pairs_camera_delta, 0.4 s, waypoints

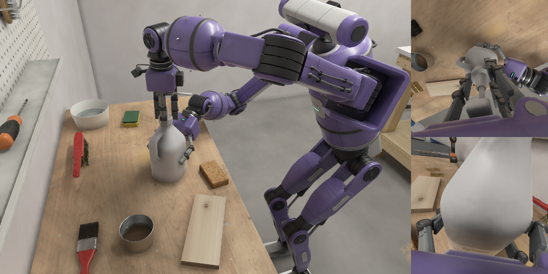R -133 65 1021, -45 76 -47, -88 -29 37, 108. L -126 -63 936, -1 82 58, 4 -58 82, 35. Camera 732, 1 -81 -58

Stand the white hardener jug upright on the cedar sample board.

R: position x=+0 y=+0 z=+0 rotation rx=-0.4 ry=+0.2 rz=-0.4 grip=-11 | L: position x=-3 y=+0 z=+2 rotation rx=-0.5 ry=+41.9 rz=+29.7 grip=-12
